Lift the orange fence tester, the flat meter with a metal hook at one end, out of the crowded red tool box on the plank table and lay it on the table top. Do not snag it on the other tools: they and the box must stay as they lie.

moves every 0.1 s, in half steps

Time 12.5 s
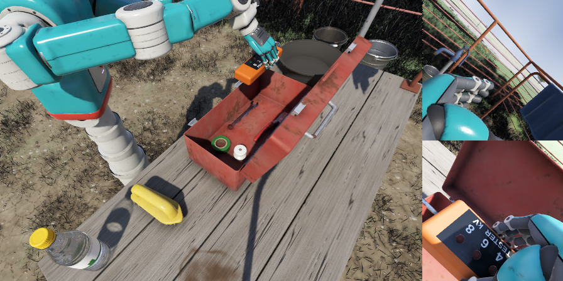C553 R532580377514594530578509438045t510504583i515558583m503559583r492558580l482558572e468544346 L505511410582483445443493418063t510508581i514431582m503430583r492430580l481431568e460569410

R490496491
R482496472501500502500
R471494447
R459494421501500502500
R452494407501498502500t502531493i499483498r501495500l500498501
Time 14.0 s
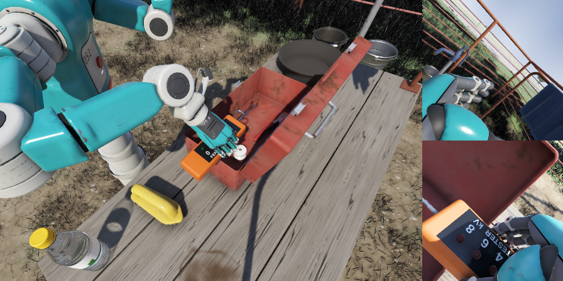C553 R501584315506594535579517441045t510504582i514558583m503558583r492558580l482558572e440545284 L505511409582483445443493418063t510508581i514431582m503430583r492430580l481431568e460568410

R454548412501498504500 L497500503
R457560420501498504500
R462572429501498504500
R467582437501498504500
R473592448501498504500
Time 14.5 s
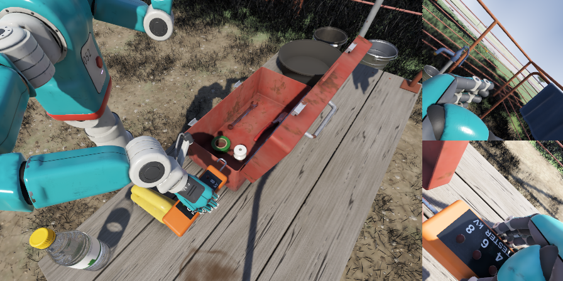C553 R490604293502593537579521443045t510504582i514558583m503558583r492558580l482558572e426549279 L505511409582483445443493418063t510508581i514431582m503430583r492430580l481431568e460569410

R477598459
R481602471
R486600479
R491588486e554528521
R494572494e546532522
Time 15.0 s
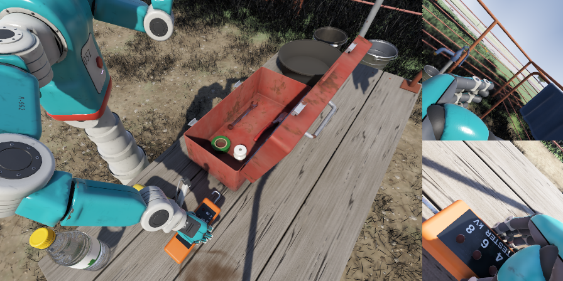C553 R487630286501593537580522444045t510504582i514558583m503558583r492558580l482558572e433555281 L505511409582483445443493418063t510508581i514431582m503430583r492430580l481431568e460569410

R496552499e534532520
R494542502
R496530501
R497522503t502530494r500495500l499498500
R495514504
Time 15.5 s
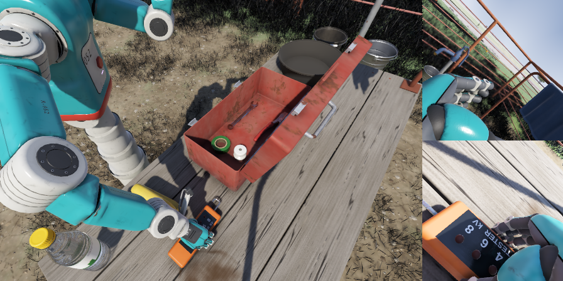C553 R487640286501593537579522443045t511504583i514558583m503558583r492557580l482557572e439561285 L505511410582483445443493418063t510508581i514431582m503430583r492430580l481431568e460569410

R495510504
Rt500531493l501499500
hold
R497504503501500502500
hold
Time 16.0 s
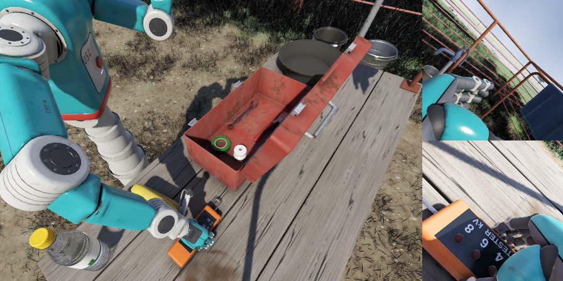C553 R487640286501593537579522443045t511503582i514558583m503558582r492557580l482556572e439562286 L505511410582483445443493418063t510508581i514431582m503430583r492430580l481431568e460569410

Ri500484499m499494500
R498498501500500500500
hold
hold
hold
hold
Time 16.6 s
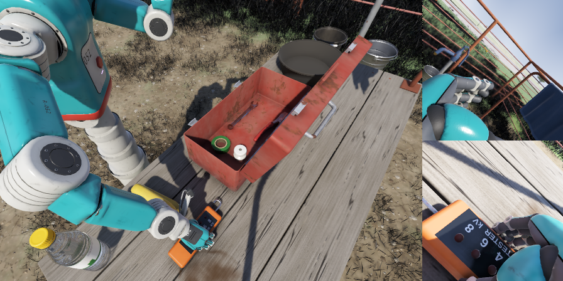C553 R487640286501593537580521443045t511503582i515558583m502558583r492557581l482556572e439562286 L505511410582483445443493418063t510508581i514431582m503430583r492430580l481431568e460569410

R497498503500500500500
Rt498531493i499483498m500493499
hold
hold
R497498503
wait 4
Rt499518499i500490500m500496500r500498500
Rt500502500i500499500m500499500r500499500l500499500
Rt500498500i500502500m500502500r500502500l500501500
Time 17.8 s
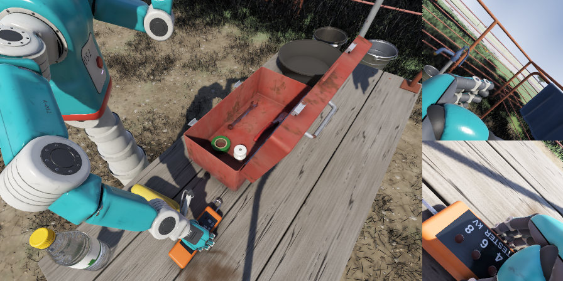C553 R488640285501593537579521443046t510502582i514558583m502558583r492558581l482556572e439562286 L505511410582483445443493418063t510508581i514431582m503430583r492430580l481431568e460569410

Rt500497500i500504500m500504500r500504500l500503500
Rt500494500i500507500m500508500r500509500l500508498
Rt500494500i500506500l500507498
Rt499495499l500506498
Rt499499500
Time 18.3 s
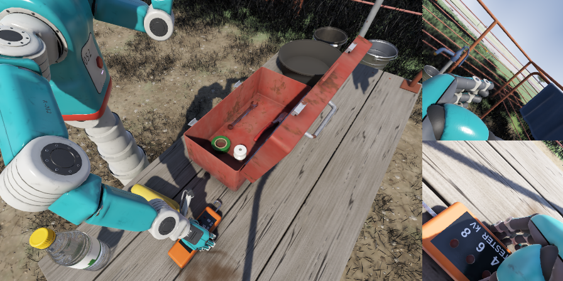C553 R488640285501593537580521443063t510494582i514567583m502566583r492567581l482565569e439562286 L505511410582483445443493418063t510508581i514431582m503430583r492430580l481431568e460569410

R495492504t500498499i500503499m500504500r500504500l500504498
R492480507501500502500
R491462510
R489440510t500499500
R485424512
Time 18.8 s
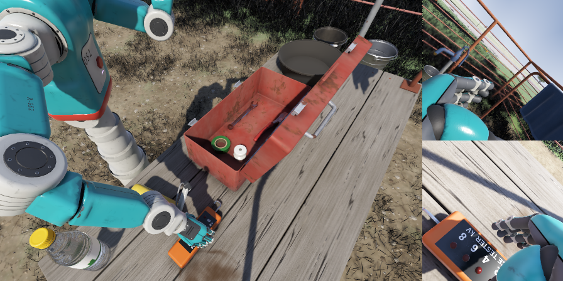C553 R486630287500593537579522443063t510492581i514569582m502570583r492570581l482569568e436556283 L505511410582483445443493418063t510508581i514431582m503430583r492430580l481431568e460569410

R481416517
R479420520
R479434520
R483456517
R489478510
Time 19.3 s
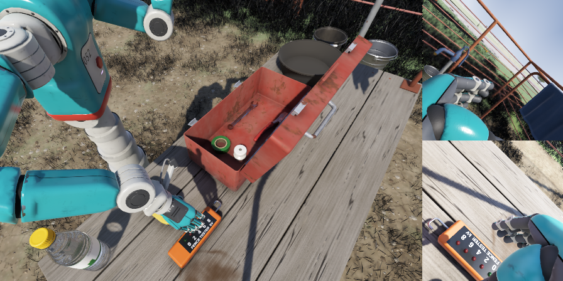C553 R482614291500593537579522443063t510492581i514569582m502570583r492570581l482569568e422550278 L505511410582483445443493418063t510508581i514431582m503430583r492430580l481431568e460569410

hold
hold
hold
hold
hold
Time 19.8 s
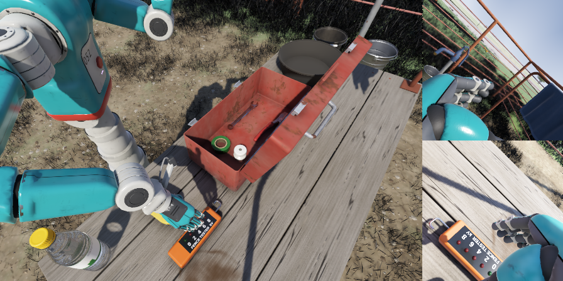C553 R482614291500593537579522443063t510492581i514569582m502570583r492570581l482569568e421550278 L505511409582483445443493418063t510508581i514431582m503430583r492430580l481431568e460569410

R497498503
hold
R497498503
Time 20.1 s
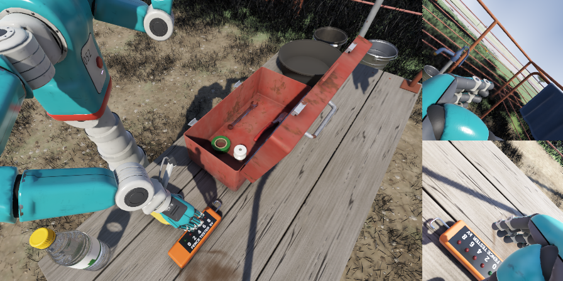C553 R482614291500593537579522443063t510492581i514569582m502570583r492570581l482569568e421550278 L505511410582483445443493418063t510508581i514431582m503430583r492430580l481431568e460569410

hold
hold
hold
hold
hold
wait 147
done
